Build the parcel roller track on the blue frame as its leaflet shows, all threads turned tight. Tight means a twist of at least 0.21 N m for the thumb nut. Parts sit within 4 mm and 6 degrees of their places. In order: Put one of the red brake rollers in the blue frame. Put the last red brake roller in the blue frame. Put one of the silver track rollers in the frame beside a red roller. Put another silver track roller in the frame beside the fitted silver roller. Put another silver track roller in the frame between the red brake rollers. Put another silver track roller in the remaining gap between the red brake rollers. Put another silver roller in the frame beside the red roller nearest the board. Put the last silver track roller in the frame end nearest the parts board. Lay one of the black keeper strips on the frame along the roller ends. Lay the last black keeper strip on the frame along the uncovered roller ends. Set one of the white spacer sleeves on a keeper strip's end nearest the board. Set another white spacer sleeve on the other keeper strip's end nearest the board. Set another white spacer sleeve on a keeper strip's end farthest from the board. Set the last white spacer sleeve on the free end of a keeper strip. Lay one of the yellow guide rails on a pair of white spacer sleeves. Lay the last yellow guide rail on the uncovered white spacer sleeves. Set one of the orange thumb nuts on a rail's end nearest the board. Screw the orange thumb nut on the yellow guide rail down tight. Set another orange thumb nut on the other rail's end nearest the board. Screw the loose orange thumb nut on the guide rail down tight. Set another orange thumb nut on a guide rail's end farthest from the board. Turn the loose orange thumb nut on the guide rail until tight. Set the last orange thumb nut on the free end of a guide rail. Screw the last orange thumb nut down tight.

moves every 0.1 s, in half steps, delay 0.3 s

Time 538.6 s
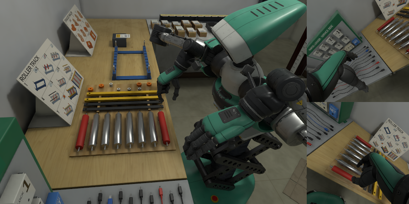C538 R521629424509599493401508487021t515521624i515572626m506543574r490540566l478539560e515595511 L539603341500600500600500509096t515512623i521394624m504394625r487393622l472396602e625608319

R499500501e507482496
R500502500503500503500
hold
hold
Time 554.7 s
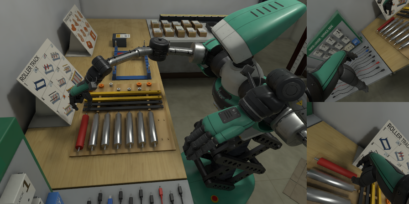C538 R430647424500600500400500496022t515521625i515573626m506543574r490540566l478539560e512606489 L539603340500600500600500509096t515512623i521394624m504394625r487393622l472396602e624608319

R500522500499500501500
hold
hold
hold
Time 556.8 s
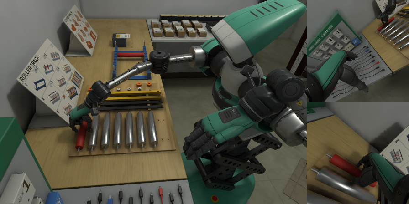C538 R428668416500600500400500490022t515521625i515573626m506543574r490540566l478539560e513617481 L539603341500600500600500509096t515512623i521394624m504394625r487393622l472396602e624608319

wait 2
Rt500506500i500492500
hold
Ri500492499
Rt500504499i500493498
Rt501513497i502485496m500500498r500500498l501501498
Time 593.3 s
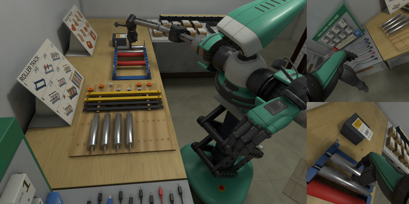C538 R466661623507598481494519598014t518527624i516567626m506545563r490543556l478542551e542614570 L568603347500600500596500527096t515512623i521394624m504394625r487393622l472396602e656608341

R511530503500502494500
R510530504t496519494i502476492
hold
hold
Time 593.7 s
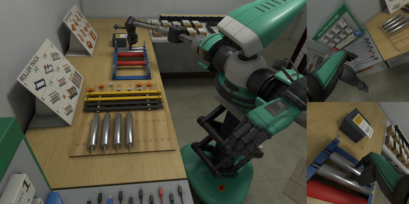C538 R468664622509598482496519598013t521529623i516568626m506545563r490543556l478542551e541615570 L568603347500600500596500527096t515512623i521394624m504394625r487393622l472396602e656608341

hold
hold
R509512505
R509496505
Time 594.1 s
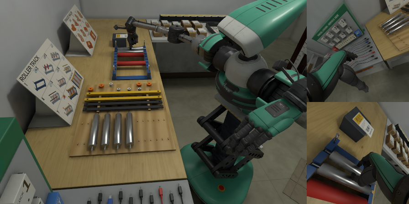C538 R468664622509598481497520598012t522530622i515569626m506545563r490543556l478542551e541615569 L568603347500600501596500527096t515512623i521394624m504394625r487393622l472396602e656608341

R506478505501500499500
R503464506502498504500
R497468506502496510500t497522493
R490484505502494513500
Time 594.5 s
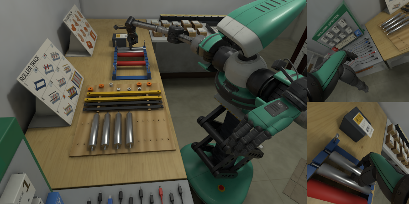C538 R468664622511597480497520598013t522529623i515569626m506545563r490543556l478542551e541615569 L567603347500600500596500527096t515512623i521394624m504394625r487393622l472396602e656608341

R487496505500496511500
R490500505499496507500
Rt500522493
R500496500500500503500
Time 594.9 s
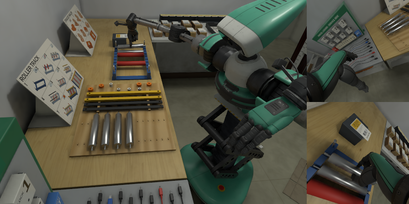C538 R467659624505598481493519598014t519527624i514568626m506545563r490543556l478542551e543614571 L568603347500600500596500526096t515512623i521394624m504394625r487393622l472396602e656608341

hold
hold
R500500500t501522493i504477493
hold
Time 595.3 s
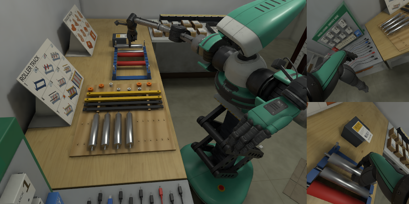C538 R465659624502598481491519598014t519527624i514568626m506545563r490543556l478542551e544614571 L568603347500600500596500527096t515512623i521394624m504394625r487393622l472396602e656608341

hold
hold
R507506498500502494500
R511516497501504490500
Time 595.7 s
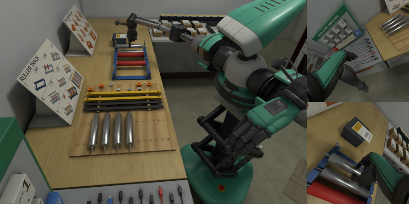C538 R465659624501598481491519598014t520527624i515568626m506545563r490543556l478542551e544614571 L568603347500600500596500527096t515512623i521394624m504394625r487393622l472396602e656608341

R513522495503504489500
R511522494501504490500t501522493
R510520495500504492500
R508522497500504494500
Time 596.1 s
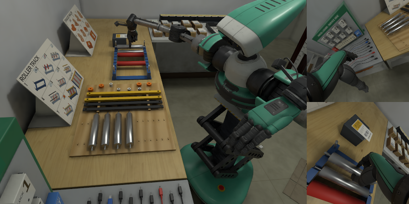C538 R466661624505598481493519598014t520528624i515568626m506545563r490543556l478542551e543614571 L568603347500600500596500527096t515512623i521394624m504394625r487393622l472396602e656608341

R508522500
R506528500t496520494i503475492
R504528501
hold
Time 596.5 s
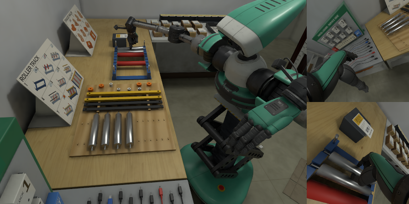C538 R468665623509598482497519598013t522528623i515569626m506545563r490543556l478542551e542615570 L568603347500600500596500527096t515512623i521394624m504394625r487393622l472396602e656608341

hold
R506508497
hold
R504504498
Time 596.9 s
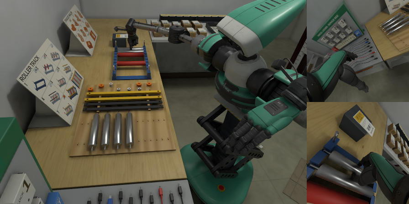C538 R468667623509598481497519598012t521530623i514569626m506545563r490543556l478542551e542615570 L568603348500600500596500526096t515512623i521394624m504394625r487393622l472396602e656608341

R504490498501500496500
R504474498
R501456499501500501500
R500452500500498506500
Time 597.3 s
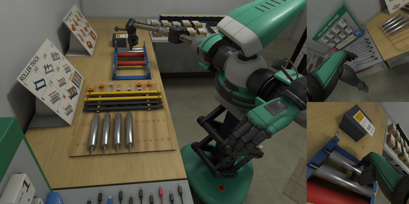C538 R468667623509598481497519598012t521530623i514570626m506545563r490543556l478542551e542615570 L568603347500600500596500527096t515512623i521394624m504394625r487393622l472396602e656608341

R493470504499496510500
R486490506499494513500
R487500505499496510500
R492500503499496507500t499521493i504476492
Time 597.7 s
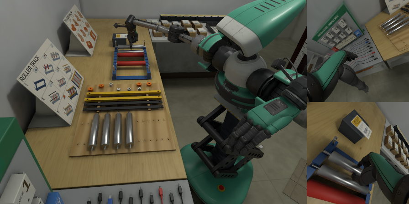C538 R468660623509598481496519598013t519529624i514569626m506545563r490543556l478542551e542614570 L568603347500600500596500527096t515512623i521394624m504394625r487393622l472396602e656608341

hold
R500496500501500501500
hold
hold
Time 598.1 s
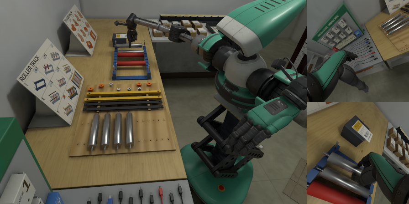C538 R465659624502598481491520598013t519529624i514569626m506545563r490543556l478542551e543614571 L568603348500600500596500527096t515512623i521394624m504394625r487393622l472396602e656608341

hold
Rt500521493
hold
hold
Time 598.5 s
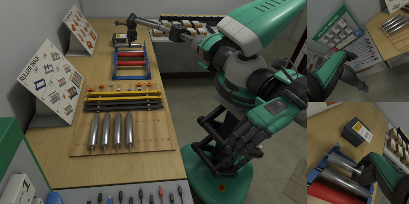C538 R465659624502598481491519598013t519529624i514569626m506545563r490543556l478542551e543614571 L568603347500600500596500527096t515512623i521394624m504394625r487393622l472396602e656608341

R507506498501502496500
R511514497501504490500
R513516495500506489500
R513518493500506489500
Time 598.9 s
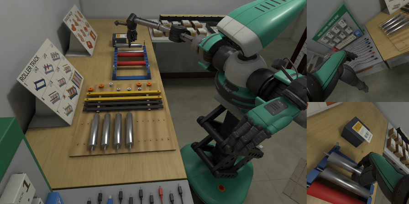C538 R465659624502598481491519598013t519529624i514569626m506545563r490543556l478542551e543614571 L568603347500600500596500527096t515512623i521394624m504394625r487393622l472396602e656608341

R513520495501504490500
R508520497501502493500t501521493i504477493
R506520500501502496500
R504520498
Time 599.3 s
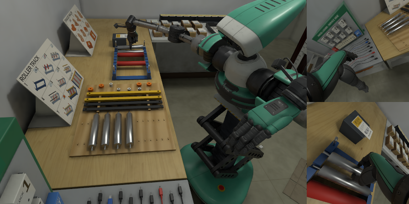C538 R468663623509598481496519598013t519529624i514569626m506545563r490543556l478542551e542615570 L568603347500600500596500527096t515512623i521394624m504394625r487393622l472396602e656608341

R504514498
Rt498517494i503476492
R504504498
hold
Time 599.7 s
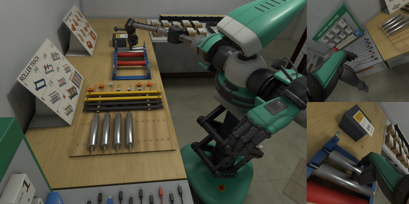C538 R468667623511598482498518598011t522531623i515569626m506545563r490543556l478542551e541616569 L568603347500600500596500527096t515512623i521394624m504394625r487393622l472396602e656608341

hold
R504488498
R504472498
R501458499500498503500
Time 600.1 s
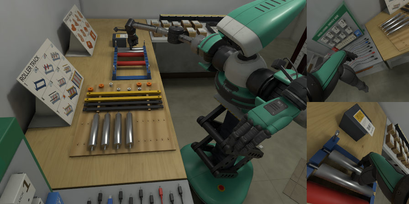C538 R468667623511598482498519598011t522532623i515569626m506545563r490543556l478542551e541616569 L568603347500600500596500527096t515512623i521394624m504394625r487393622l472396602e656608341

R499452501500498506500
R493468504499496510500
R486488506498494514500
R487498505499494513500t500519494
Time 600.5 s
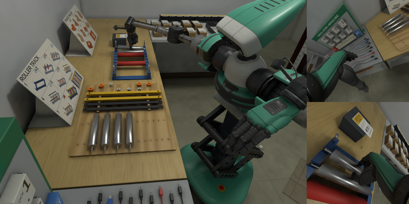C538 R468663623511598482497519598012t520530623i515569626m506545563r490543556l478542551e541615570 L567603348500600500596500527096t515512623i521394624m504394625r487393622l472396602e656608341

R492498503500496508500
hold
hold
hold
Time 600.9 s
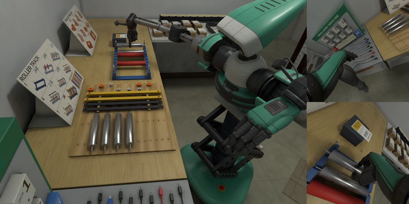C538 R466659624504598481492519598011t521530623i515568625m506545563r490543556l478542551e544614571 L568603347500600500596500527096t515512623i521394624m504394625r487393622l472396602e656608341

hold
hold
hold
hold
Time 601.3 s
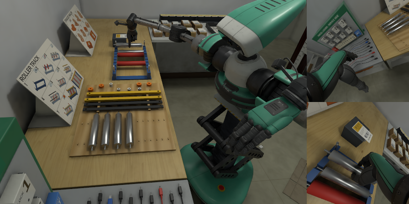C538 R465659624502598481491519598012t521530624i515568625m506545563r490543556l478542551e544614571 L568603347500600500596500527096t515512623i521394624m504394625r487393622l472396602e656608341

R506500500496502499500
R510504498490504496500
R511510497491502495500
R508514497493502496500
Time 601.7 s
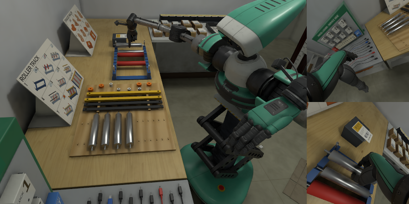C538 R465659624502598481491519598012t521530624i515568625m506545563r490543556l478542551e544614571 L568603347500600500596500527096t515512623i521394624m504394625r487393622l472396602e656608341

R506520500
R503522500
R503522500
R501518501
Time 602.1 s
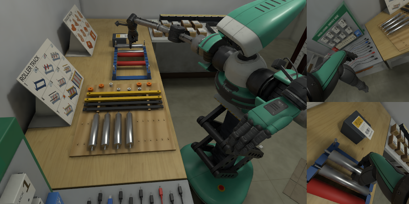C538 R467661624505597475493525597012t521530624i515568625m506545563r490543556l478542551e542614570 L568603347500600500596500527096t515512623i521394624m504394625r487393622l472396602e656608341

R500510500
Rt500520493i504478493
hold
hold
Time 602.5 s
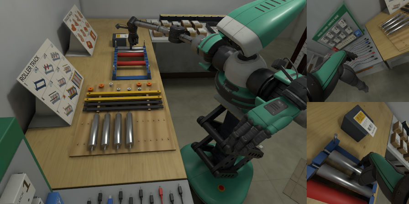C538 R468666624505597474494526596012t521530624i515568625m506545563r490543556l478542551e542615570 L568603347500600500596500527096t515512623i521394624m504394625r487393622l472396602e656608341

Rt500510497i501489497
R500498500t499500500i499500500
Rt500499500i500501500
Rt500498500i500501500
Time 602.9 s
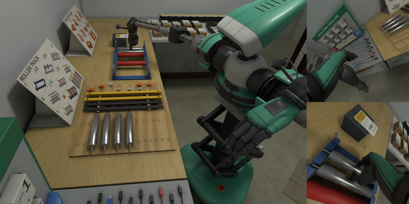C538 R468667623505597474494526596012t521530623i515568626m506545563r490543556l478542551e542615570 L568603347500600500596500527096t515512623i521394624m504394625r487393622l472396602e656608341

Rt500498500i501501500
Rt500497500i500502500
Rt500495500i500504500
Rt500494500
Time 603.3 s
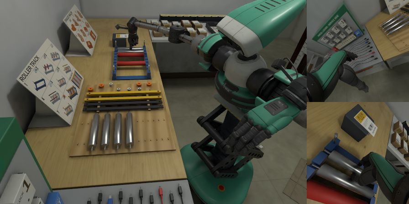C538 R468667624505597475494526596014t521529624i515570626m506545563r490543556l478542551e542615570 L568603347500600500596500527096t515512623i521394624m504394625r487393622l472396602e656608341

Rt499494501i500501500
Rt499493501
Rt499493501
R500498500t499492501
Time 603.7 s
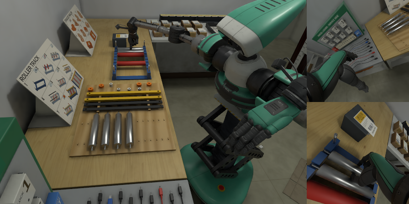C538 R468667624505597475494526596017t522528623i515574626m506545563r490543556l478542551e542615570 L568603347500600500596500527096t515512623i521394624m504394625r487393622l472396602e656608341

R499496501
R499494501t499492501
R500492500
R500488500
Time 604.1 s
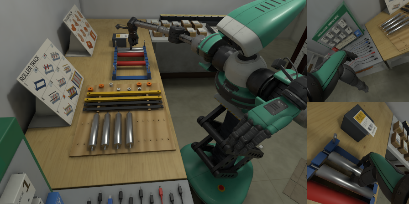C538 R468667624505597474494526596018t522526623i515573626m506545563r490543556l478542551e542615570 L568603348500600500596500527096t515512623i521394624m504394625r487393622l472396602e656608341

R500478500
R500464500t499497501
R501450499t498501501m500499503r500499502l500499501
R500436497t497503500m500499506r500497503l501498505
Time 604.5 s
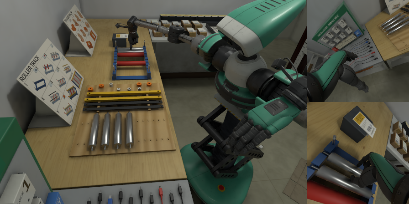C538 R468665624505597474494526596023t521521624i515573626m506545563r490543556l478542551e541615570 L568603347500600500596500527096t515512623i521394624m504394625r487393622l472396602e656608341

R500430483500496500500t496503500i500499500m500500507r500499505l500499504
R500432456500490500500m500500506r500499503l501498504
R504446429501484501500m500500506r500501505l501499505
R507472405502478504500t498500500m500500502r500499505
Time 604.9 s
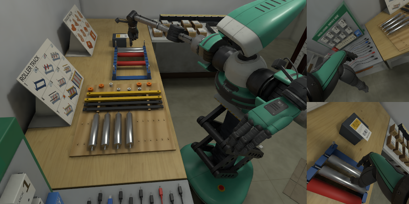C538 R467654624504597475494526596024t519520625i515573626m506544565r490542557l478540552e540613568 L568603347500600500596500527096t515512623i521394624m504394625r487393622l472396602e656608341

R508492389502474504500t499500500m500500502r500499505e563504538
R508500384500474503500m500500502e547506526
R505502384500474503500m500500502
R507500385500474503500
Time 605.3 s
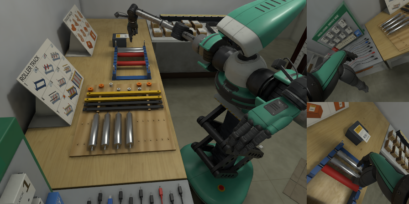C538 R468643610505597477482524596022t516522624i515573626m506544573r490541563l479539558e550612575 L568603347500600500596500527096t515512623i521394624m504394625r487393622l472396602e656608341

R508502387500474503500
R507500385500474503500
R505502384500474503500
R505502384500474503500
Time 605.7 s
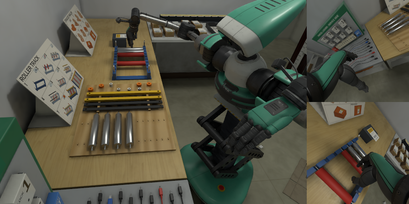C538 R470643586507598480464521591022t515522624i515573626m506543574r490540566l479539559e559612579 L568603347500600500596500527096t515512623i521394624m504394625r487393622l472396602e656608341

R507502385500474503500
R508500384500474503500
R508500387500474503500
R508500387500474503500
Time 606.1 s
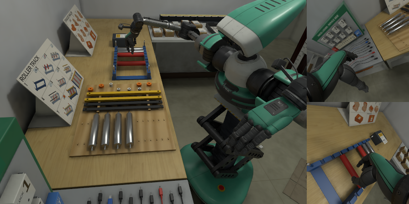C538 R471643562508598484447518583022t515522624i515573626m506543574r490540566l479539559e559612579 L568603347500600500596500527096t515512623i521394624m504394625r487393622l472396602e656608341

R507500388500476503500
R505500387502476504500
R507500385502474504500
R508500387501474501500
